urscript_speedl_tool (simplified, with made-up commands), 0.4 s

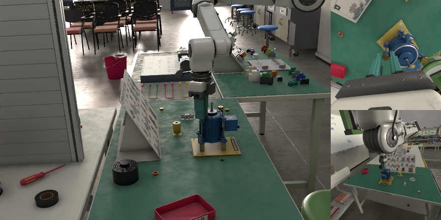R 101 480 1204, 0 100 -1, 49 0 87, 25. Base. Camera 1369, -2 36 93, 100 5 0

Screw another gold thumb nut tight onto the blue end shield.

speedl(in_tool([0.001, 0.001, 0.000, -0.01, 0.00, -2.09]), a=5)
rq_move(188)
set_base([0.000, 0.000, 0.000])
